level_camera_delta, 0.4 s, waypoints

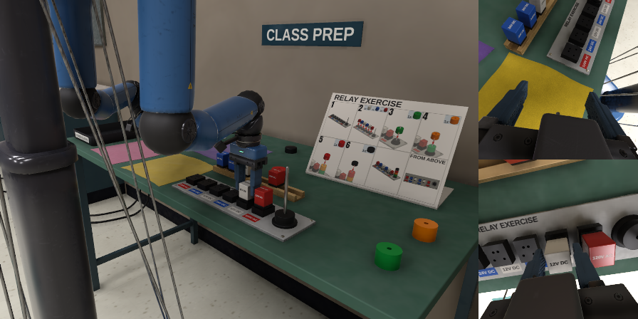R 25 375 892, 0 100 0, 70 0 -72, 46. L -242 329 1155, 58 74 -34, -51 0 -86, 94. Base. Camera 436, 0 31 95, 100 -1 0

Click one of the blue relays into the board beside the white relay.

R499459504 L500500500 B500500500
